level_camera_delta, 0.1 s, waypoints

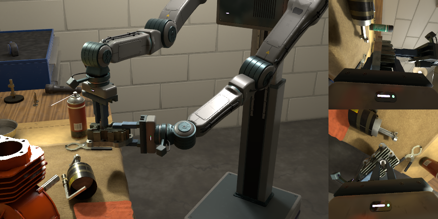R -195 540 1115, 0 100 0, -74 0 67, 18. L -149 584 1111, -100 1 7, -1 -100 0, 46. Camera 709, 0 41 91, 100 1 0

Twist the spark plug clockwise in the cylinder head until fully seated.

R501499500500500500482 L500498500500499500490
